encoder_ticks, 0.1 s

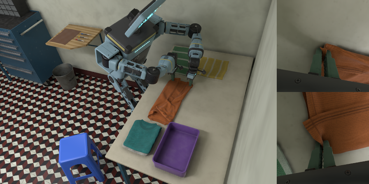R joints 100 -15 -102 88 -109 89 -88, 331 137 795, 10 -12 -99, 23 -96 14, 5. L joints 104 40 -99 100 -96 69 74, 482 164 795, -4 -15 -99, 23 -96 14, 7. Torso joints 414. Base. Camera 1207 -1008 2118, -54 46 -70, 74 66 -13
3187,1880,883,3045,812,3064,1045,5,3231,2505,921,3189,956,2831,2888,7,414,0,0,2048

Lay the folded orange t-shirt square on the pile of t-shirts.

3186,1881,887,3048,808,3057,1053,6,3248,2506,902,3192,965,2836,2888,7,413,0,0,2048
